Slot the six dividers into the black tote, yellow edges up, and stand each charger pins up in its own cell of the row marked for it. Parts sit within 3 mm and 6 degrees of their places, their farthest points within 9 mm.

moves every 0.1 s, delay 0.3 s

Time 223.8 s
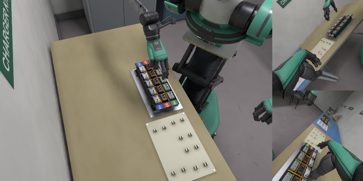C554 R529689422502600496532496405096t515488623i524606624m506606625r490540566l479539559e482639523 L620684356495600499600505503014t515467624i524439626m506439625r490459566l478461560e705637413

done
